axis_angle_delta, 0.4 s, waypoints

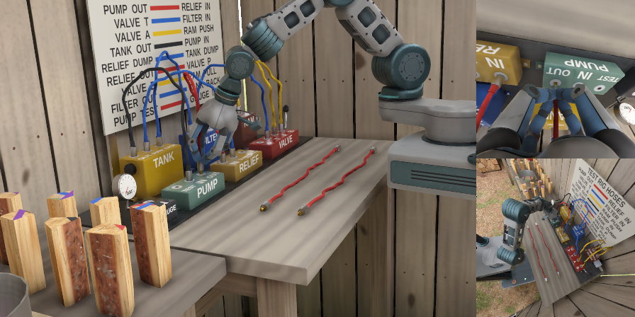R 593 305 100, 40 15 -90, 34 89 30, 5, tips 0 -8 156, 9 0 157, 0 16 157, -17 0 156. Base. Camera -335 1281 445, 62 -74 -26, -78 -63 -7

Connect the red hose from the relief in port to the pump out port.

position: 0.0 -0.1 -1.9; rotation: -0.68 0.74 0.00 0.5; gripper: 0.0; thumb: 0.0 3.0 -2.4; index: -4.4 0.0 -4.3; middle: 0.0 -4.5 -4.0; ring: 4.4 0.0 -3.8
base: 0.0 0.0 0.0
